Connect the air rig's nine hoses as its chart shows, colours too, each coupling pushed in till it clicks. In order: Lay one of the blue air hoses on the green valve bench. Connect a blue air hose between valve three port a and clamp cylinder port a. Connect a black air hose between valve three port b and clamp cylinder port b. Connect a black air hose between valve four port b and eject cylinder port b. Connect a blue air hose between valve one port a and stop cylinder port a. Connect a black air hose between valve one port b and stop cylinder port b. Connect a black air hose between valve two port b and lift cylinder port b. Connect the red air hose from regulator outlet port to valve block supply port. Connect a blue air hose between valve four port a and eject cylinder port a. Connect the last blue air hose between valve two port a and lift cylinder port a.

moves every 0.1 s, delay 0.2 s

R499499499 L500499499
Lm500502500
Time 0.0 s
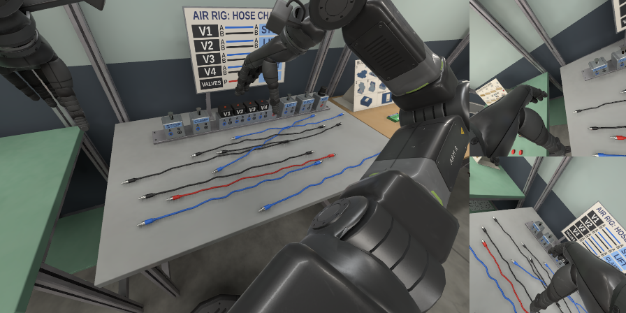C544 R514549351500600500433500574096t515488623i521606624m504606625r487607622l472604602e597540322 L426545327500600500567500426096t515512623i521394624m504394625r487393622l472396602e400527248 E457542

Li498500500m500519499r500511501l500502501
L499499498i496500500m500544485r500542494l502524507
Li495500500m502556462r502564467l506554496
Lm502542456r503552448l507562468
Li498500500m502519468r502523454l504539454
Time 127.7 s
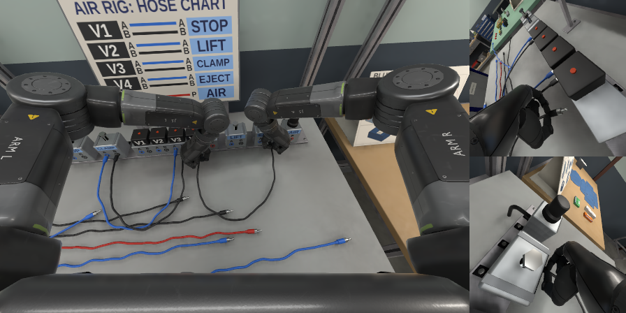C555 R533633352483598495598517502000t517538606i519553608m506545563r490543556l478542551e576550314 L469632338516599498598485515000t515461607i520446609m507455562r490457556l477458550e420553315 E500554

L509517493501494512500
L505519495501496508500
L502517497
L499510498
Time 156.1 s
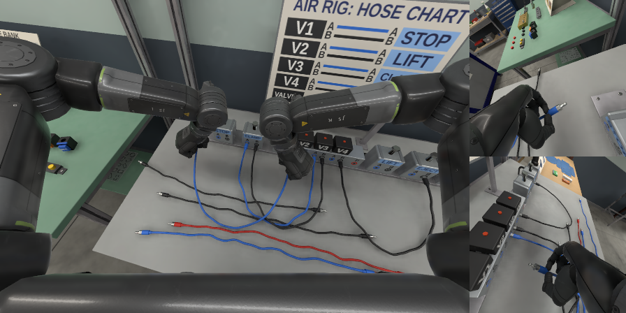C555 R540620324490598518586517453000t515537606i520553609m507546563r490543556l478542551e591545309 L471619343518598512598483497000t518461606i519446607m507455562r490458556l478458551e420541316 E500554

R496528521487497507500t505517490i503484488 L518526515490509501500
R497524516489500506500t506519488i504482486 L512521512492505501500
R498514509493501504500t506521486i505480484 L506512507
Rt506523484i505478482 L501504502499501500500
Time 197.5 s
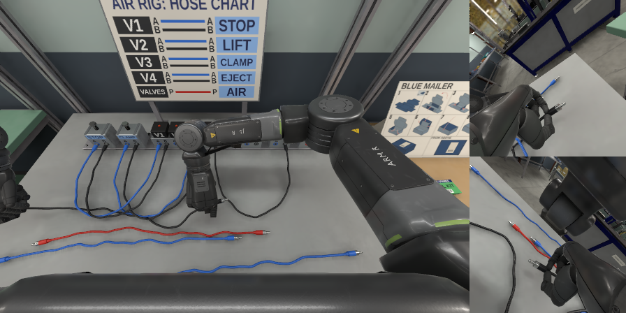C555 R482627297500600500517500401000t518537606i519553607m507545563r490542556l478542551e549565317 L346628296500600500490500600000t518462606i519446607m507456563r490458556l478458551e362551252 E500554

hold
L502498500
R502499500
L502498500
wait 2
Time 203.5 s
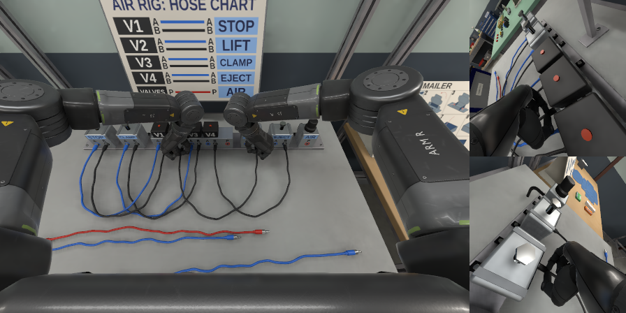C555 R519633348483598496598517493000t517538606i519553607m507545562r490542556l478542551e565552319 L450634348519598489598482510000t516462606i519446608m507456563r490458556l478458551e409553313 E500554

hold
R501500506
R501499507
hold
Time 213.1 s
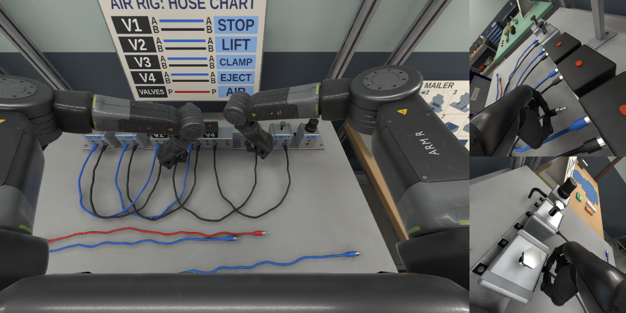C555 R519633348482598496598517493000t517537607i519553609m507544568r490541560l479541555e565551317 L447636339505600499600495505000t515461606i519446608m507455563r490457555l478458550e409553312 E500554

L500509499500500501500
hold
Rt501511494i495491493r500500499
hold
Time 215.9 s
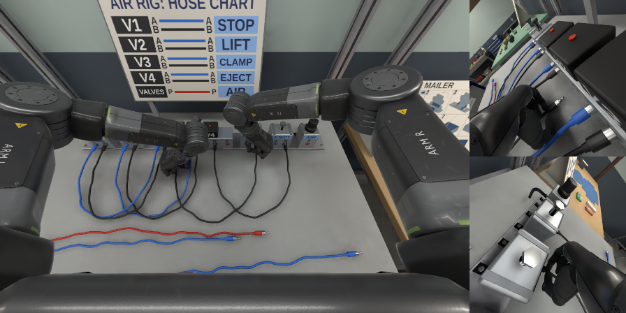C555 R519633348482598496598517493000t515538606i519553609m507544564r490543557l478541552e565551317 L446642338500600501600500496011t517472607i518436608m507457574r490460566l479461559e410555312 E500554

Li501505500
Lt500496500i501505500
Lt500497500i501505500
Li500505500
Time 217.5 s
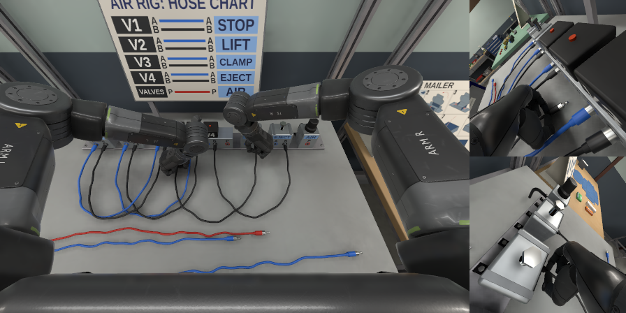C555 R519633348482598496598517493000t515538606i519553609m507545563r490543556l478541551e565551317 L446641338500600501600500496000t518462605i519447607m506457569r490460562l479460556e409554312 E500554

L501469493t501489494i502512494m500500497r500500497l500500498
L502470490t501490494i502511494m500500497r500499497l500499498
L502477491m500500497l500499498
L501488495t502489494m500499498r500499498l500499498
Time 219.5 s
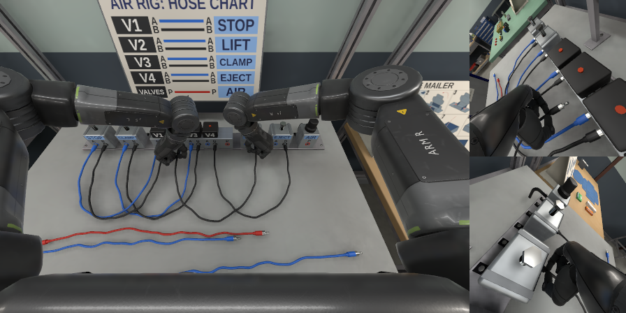C555 R519633348482598496598517493000t515538606i519553609m507545563r490543556l478541551e565551317 L449631340517598497599483502000t517463606i519447607m506455563r490457556l478458551e404547309 E500554

Lt502486492i503513492m500500499r500499499l500500499
Lt501489494i502511494
hold
L501499501502499500500
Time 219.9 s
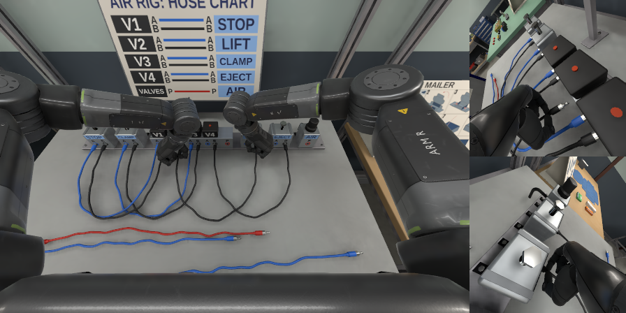C555 R519633348482598496598517493000t515538606i519553609m507545563r490543556l478541551e565551317 L449632341517598497599483501000t517463606i519447608m506455562r490456555l478458550e404548309 E500554

L501500504505497500500m500500501r500501500l501500501
L502501507506497500500
L501501507
L501500507
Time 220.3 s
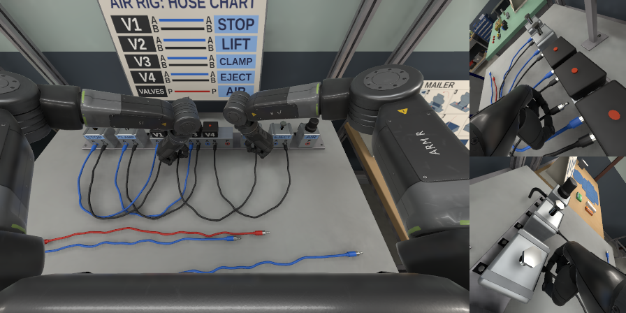C555 R519633348482598496598517493000t515538606i519553609m507545563r490543556l478541551e565551317 L450632343517598502598483503000t517463606i519447608m506455562r490457555l478458551e404548309 E500554

L500499508
L501498508
L500497509t502487492i502512492
L500497509t503484490i503515490
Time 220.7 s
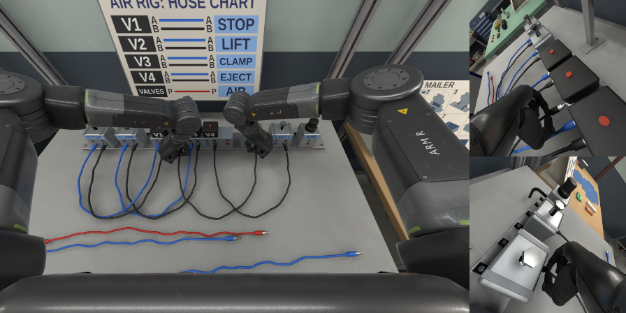C555 R519633348482598497598517493000t515538606i519553609m507545563r490543556l478541551e565551317 L450633345517598503598483503000t517464607i519447608m506455563r490457555l478458551e405549310 E500554

Lt503482489i503517489
L501497507t504480487i504519487
L501497507t504478485i505521484
Lt505476483i506523482
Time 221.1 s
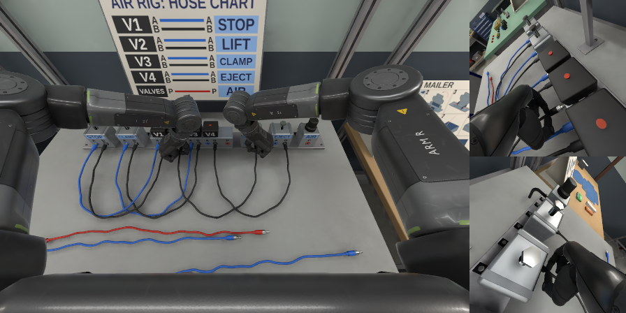C555 R519632349482598497598517493000t515538606i519553609m507545563r490543556l478541551e565551318 L450633346517598503598483503000t516463607i519447608m506455563r490457555l478458551e406549311 E500554

hold
L501497506
L500498500
L499499493
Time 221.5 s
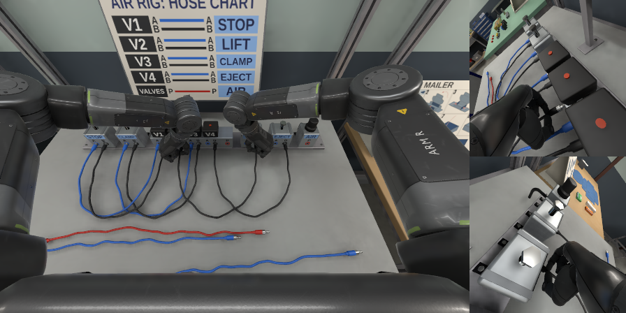C555 R519632349482598497598517493000t515538606i519553609m507545563r490543556l478541551e565551318 L450633346517598503598483503000t516463607i519447608m506455563r490457555l478458551e406549311 E500554

L499500489
Rt505522485i505478482m500500499r500501499 L500500485t504477484i505521484
Rt505518488i505482486l500501499 L500498488t503481487i504518487m500500499r500499499l500500499
Rt504514492i503485490m500501498r500501498 Lt503485491i503514491m500500498l500499499
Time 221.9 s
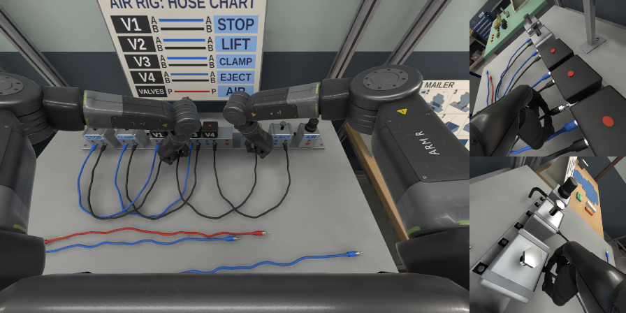C555 R519633347482598496598517493000t515538606i519553609m507545563r490543556l478541551e565551317 L449633342517598503598483503000t517463607i519448608m506455563r490457555l478458551e404549309 E500554

Ri503486490m500500499 Lt502488493i502512493m500500499
Rt504516490i504483488 L501499499
Rt505519489i504481486m500499501r500500501 Lm500500501r499500501l500501501
Rt505521487i505480484 Lt502487493
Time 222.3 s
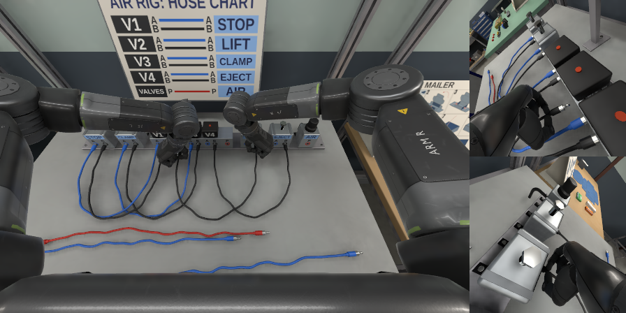C555 R519633348482598496598517493000t515538606i519553609m507545562r490544555l477542550e565551317 L449633341517598503598483503000t517464607i520448608m506455561r490456555l478457550e403549309 E500554

Rt506524484i506477481 L500499499499500500500
L500498502495498500500
L500497505491496499500
L500497507492497499500l501500500
L500499506
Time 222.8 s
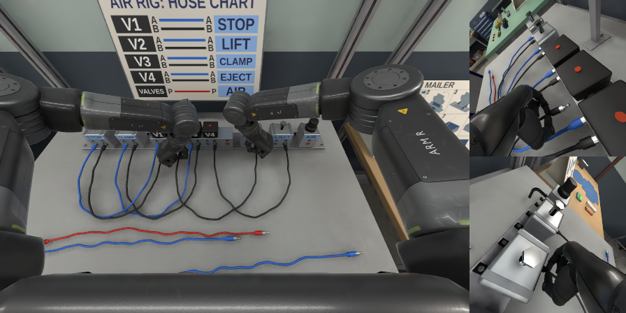C555 R519633348482598496598517493000t515538606i519553609m507545562r490544556l477542550e565551317 L449633342517598500598483506000t517464607i520448608m506455562r489456556l477458551e405549310 E500554

L500499507
L500499507
L500498508
L501498507t502486492i502513492
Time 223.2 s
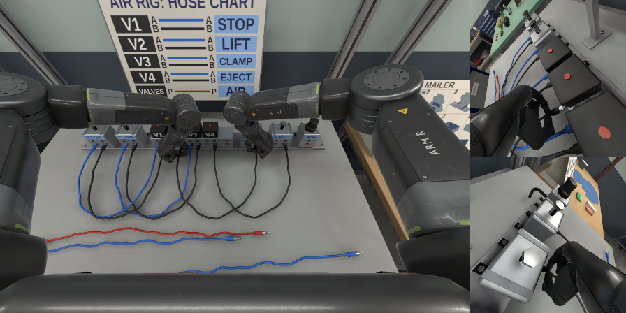C555 R519633348482598496598517493000t515538606i519553609m507545562r490544556l477542550e565551317 L449633345518598494598482509000t517464607i520448608m506455562r489456556l478458551e406549310 E500554

L501498506t502483490i502515489
Lt503481488i503517487
L500499503t504479486i505519486
Lt504477484i505521484
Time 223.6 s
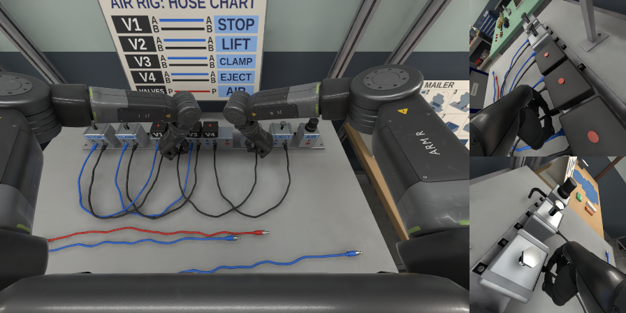C555 R519632348482598496598517493000t515538606i519553609m507545562r490544556l477542550e565551317 L449632347518598494598482508000t517463607i519447608m506455562r489456556l478458551e407550311 E500554

Lt504475483i505522482
L500498504
L501497508
L501496511
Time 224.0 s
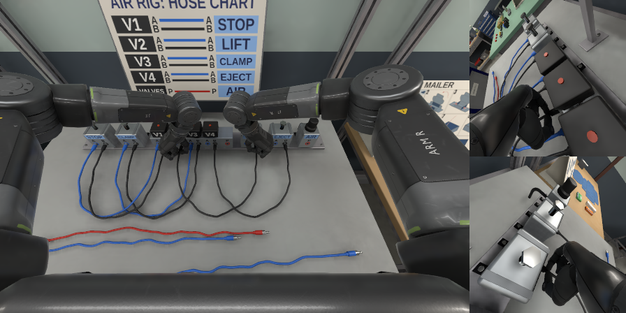C555 R519632348482598496598517493000t515538606i519553609m507545562r490544556l477542550e565551317 L449633347518598494598482508000t516463607i519447608m506455562r489456556l478458551e407550311 E500554

L501496513t505476482
L500497513
L500497512
hold
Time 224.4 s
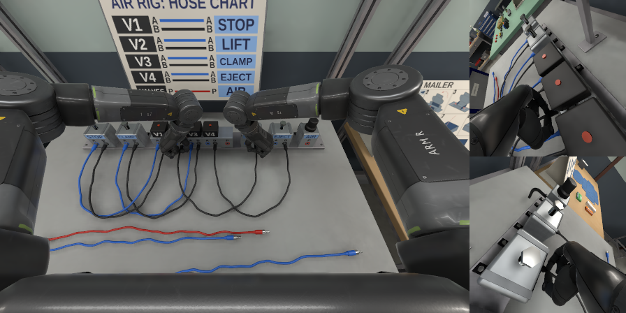C555 R519632349482598497598517493000t515538606i519553609m507545562r490544556l477542550e565551318 L449632349518598494598483508000t516463607i519447608m506455562r489456556l478458551e408550312 E500554

hold
L501498505
L501498501
L501498498501500500500
L501499496
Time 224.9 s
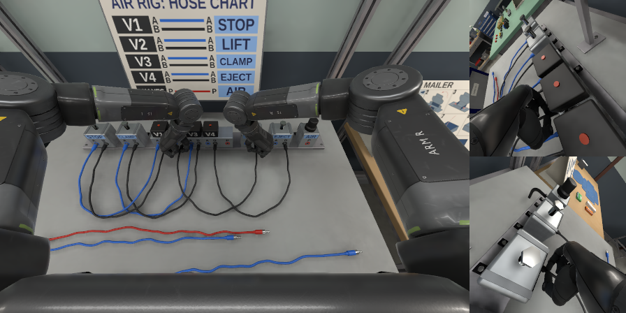C555 R519632348482598496598517493000t515538606i519553609m507545562r490544556l477542550e565551318 L449632349518598495598482509000t515463607i519447608m506455562r489456556l478458551e408550312 E500554

L501499496
Lt506475482i505523482
Rt505520487i505480484 Lt506477483i505521483
Rt505516490i504484488m500501499r500500499 Lt505481487i504518487r500500499l500500499
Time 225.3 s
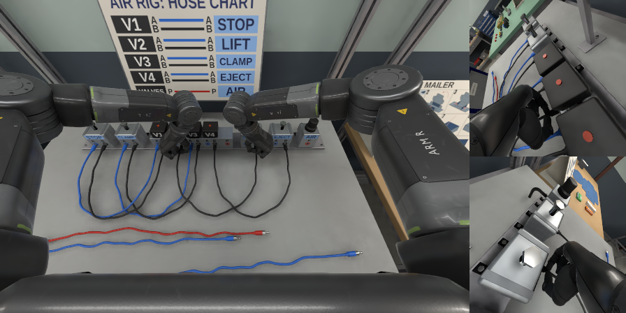C555 R519633348482598496598517493000t515538606i519553609m507545562r490544556l477542550e565551317 L449632347518598495598482509000t515463607i519448608m506455562r489456556l478458551e407550311 E500554

Rt504514492i503485490 Lt504485491i503514491m500500499l500499499
Rt505516490i504483488 Lt504487493i502512493
Rt505520488i505480485m500500501
Rt505522486i505479483 L500498497t504485491i503513491m500500501l501501501
Rt506524483i506477480r500500501 Lt504486492i502512492r500500501
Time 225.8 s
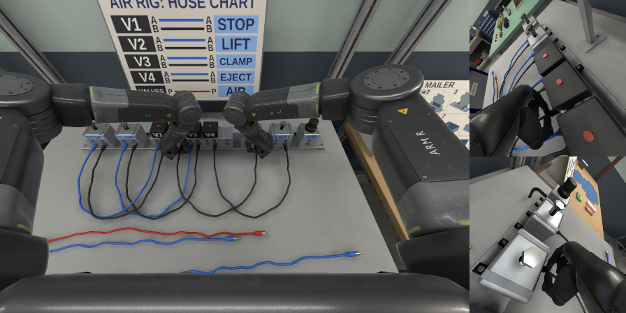C555 R519633348482598496598517493000t515538606i519553609m507546562r490544555l477542550e565551317 L449632347518598495598482509000t515463607i520448608m506455561r490456555l477457550e407550311 E500554

Ri506477481 L500499497
L501499497t504484490i503514490
Lt505482489i504516489
Lt505479487i504518487
Lt506477485i505520485
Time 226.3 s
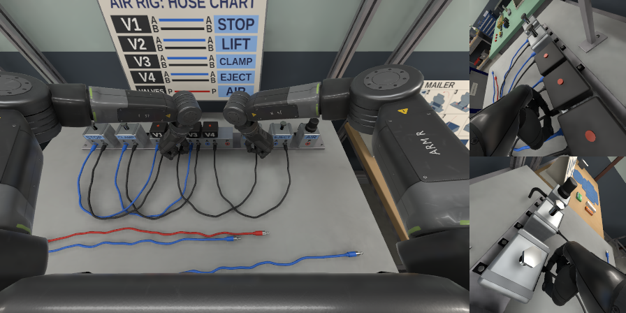C555 R519633347482598496598517493000t515538606i519553609m507546563r490544556l477542550e565551317 L449632346518598495598482509000t515463607i519448608m506455562r490457556l478458551e407549310 E500554

L501498502t506475482i505522482
L502497511
L503496515t506476483i505521483
L502496514
L500497512t506475482i505523482
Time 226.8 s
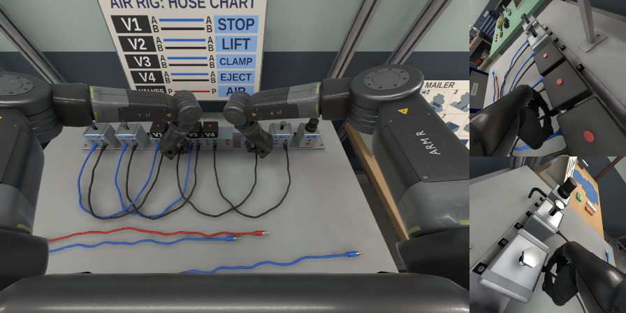C555 R519632348482598497598517493000t515538606i519553609m507546563r490544556l477542550e565551317 L450632348518598494598483509000t515463607i519448608m506455562r490457556l478458551e408550312 E500554

L499498511t507475481i506523481
L499498511
hold
L501497508
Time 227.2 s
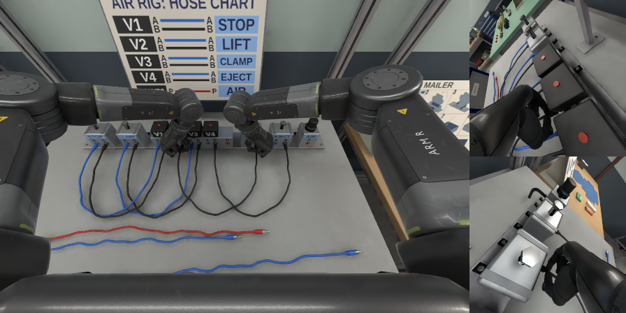C555 R519632349482598497598517493000t515538606i519553609m507546563r490544556l477542550e565551318 L449632350518598494598483509000t514463607i519447609m506455562r490457556l478458551e409550313 E500554

hold
hold
L501497504
L500498501
L500498498
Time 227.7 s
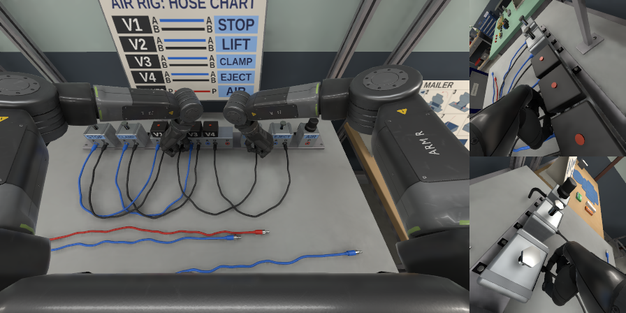C555 R519632348482598497598517493000t515538606i519553609m507546563r490544556l477542550e565551318 L449632350518598495598483509000t514463607i519447609m506455562r490457556l478458551e409550313 E500554

L500498496
hold
Rt505522485i505478482 Lt507475481
Rt505518489i504482486m500500499r499500499 Lt506478485i505520485r500500499
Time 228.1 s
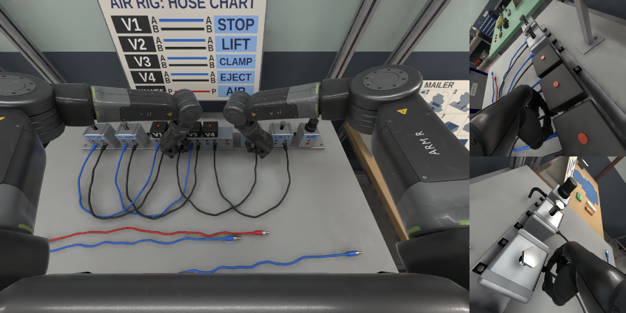C555 R519633348482598496598517493000t515538606i519553609m507546563r490544556l477542550e565551317 L449632348518598495598482509000t515463607i519448608m506455562r490457556l478458551e407550311 E500554

Rt504514492i503485490m500500498r499501498 Lt505482488i504516488m500500499l500499499
Rt504512494i503487492m500500499r500500499 Lt505485491i503513491
Rt504513493i503486491 L501499498t505482488i504516488
Rt504516491i503484488m500500501 L501499497t505479486i504518486m500500501
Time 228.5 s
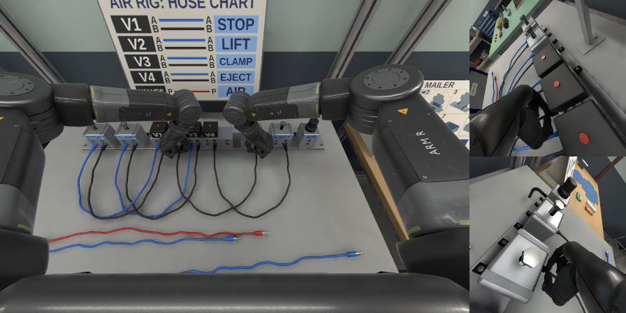C555 R519633347482598496598517493000t515538606i519553609m507546561r490544555l477542550e565551317 L449632348518598495598482509000t515463607i519448608m506455561r490457555l478457550e407550311 E500554

Rt504518489i504482486r500500501 Lt506477484i505520484l501501501
Rt505520487i505480484 Lt506475482i505522482
Rt505522485i505478482 Lt506475481i505522481
Rt506524483i506477480
Ri506477480
Rt506523484i506477481m500499501l501499501 Lt506475482i505522482r500500501
